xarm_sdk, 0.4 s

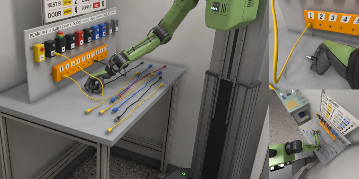R 433 -460 -5, 45 19 -87, 34 -94 -3, 0, tips 18 36 105, 20 59 106, 7 43 70, -10 40 62. Base. Camera 1352 712 676, -66 -63 -40, -71 70 6
arm.set_servo_cartesian([433.3, -460.5, -5.0, -178.0, -29.0, 19.0])
arm.set_gripper_position(0)
arm.move_thumb(17.7, 36.2, 104.8)
arm.move_index(19.8, 59.0, 106.2)
arm.move_middle(6.6, 43.3, 70.0)
arm.move_ring(-10.0, 40.3, 62.2)
base.move(0.0, 0.0, 0.0)

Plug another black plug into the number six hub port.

arm.set_servo_cartesian([432.8, -460.9, -6.3, -178.0, -28.9, 18.8])
arm.move_thumb(19.7, 52.3, 96.0)
arm.move_index(21.6, 43.0, 97.4)
arm.move_middle(6.6, 43.3, 65.5)
arm.move_ring(-10.0, 40.3, 58.6)
